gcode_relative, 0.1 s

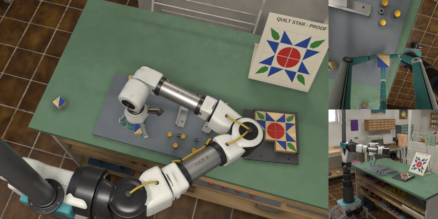R 356 -119 83, 0 1 -100, -95 32 0, 41, tips 0 -28 199, 24 14 199, -21 12 199. Base. Camera -82 -333 1333, 39 10 -91, 25 -97 0

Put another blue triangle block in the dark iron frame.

G91 G1 X3.1 Y-24.1 Z0.2 A0.0 B0.4 C-0.3 S25.8
